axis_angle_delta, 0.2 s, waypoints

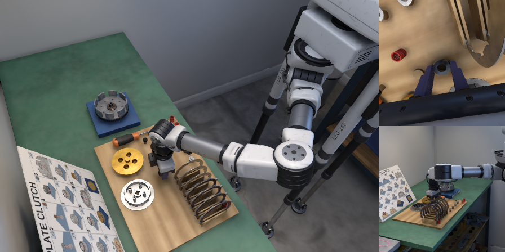R 709 -50 34, 0 -1 -100, 17 99 -1, 33. Base. Camera 932 410 933, -35 -52 -78, -87 49 7

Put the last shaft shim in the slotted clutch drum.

position: 0.5 -3.1 1.8; rotation: 0.00 0.00 1.00 5.0; gripper: 0.0
base: 0.0 0.0 0.0
